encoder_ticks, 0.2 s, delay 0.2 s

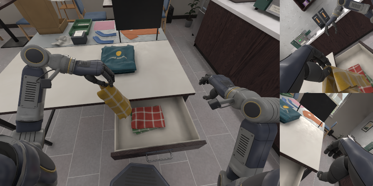R joints 63 24 -45 128 35 -82 -5, 468 -257 1020, 40 7 -91, 90 15 41, 52, tips 15 13 124, 21 80 126, 4 80 125, -13 81 122, -27 83 109. L joints 58 52 -46 103 102 -93 -43, 422 163 1068, 9 -40 -91, -20 89 -41, 0, tips 16 -44 123, 21 -58 126, 4 -58 125, -12 -52 122, -27 -54 109. Torso joints 576. Base. Head 5 52. Camera 107 2 1430, 61 6 -79, 9 -100 0
2769,2321,1540,3509,2448,1116,1993,52,15,13,124,21,80,126,4,80,125,-13,81,122,-27,83,109,2713,2637,1530,3215,3210,989,1564,0,16,-44,123,21,-58,126,4,-58,125,-12,-52,122,-27,-54,109,576,0,0,2048,2105,2639

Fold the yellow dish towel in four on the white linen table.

2766,2322,1539,3510,2444,1116,1996,52,15,13,124,21,81,126,4,81,125,-13,81,122,-27,84,109,2714,2636,1530,3212,3211,987,1562,0,18,-59,116,20,-46,121,5,-53,123,-12,-52,122,-27,-54,109,576,-1,-18,2044,2104,2639
